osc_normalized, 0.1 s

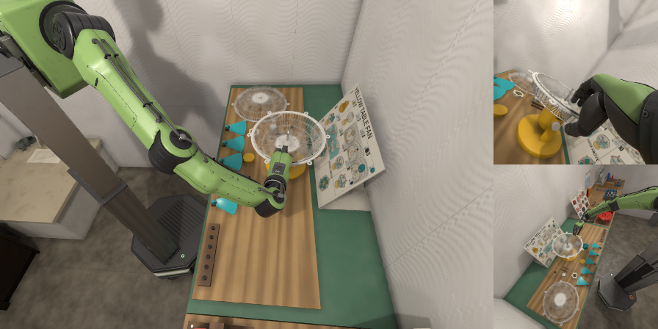R 307 -582 196, 60 21 -78, 72 28 63, 45, tips 15 16 125, 24 76 126, 6 77 125, -10 40 66. Base. Camera -152 -857 887, 44 42 -79, 62 -78 -7

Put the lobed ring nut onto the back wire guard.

[-0.038, -0.014, 0.049, -0.001, 0.000, 0.040, 0.05, 0.000, 0.000, 0.000, 0.000, 0.000, 0.000, 0.000, 0.000, 0.000, 0.000, 0.000, 0.000, 0.000, 0.000, 0.000]
